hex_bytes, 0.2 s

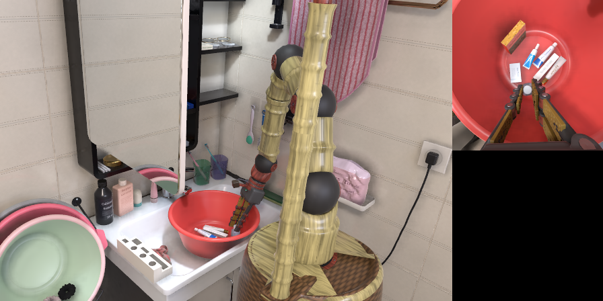R 99 892 1319, -32 94 -10, -31 -1 95, 19. Camera 971, 3 40 92, 100 -6 0

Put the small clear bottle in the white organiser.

80E7EF7E1800800800E91
